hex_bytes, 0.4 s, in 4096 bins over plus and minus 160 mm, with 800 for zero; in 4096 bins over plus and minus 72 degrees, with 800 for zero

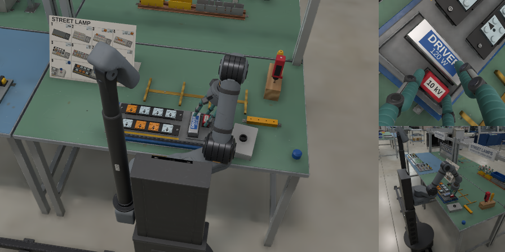R 110 1376 1235, -36 93 5, -92 -37 13, 58. Base. Camera 1453, 3 76 65, 100 -3 0

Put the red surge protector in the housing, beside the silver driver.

800800800800800800713800800800
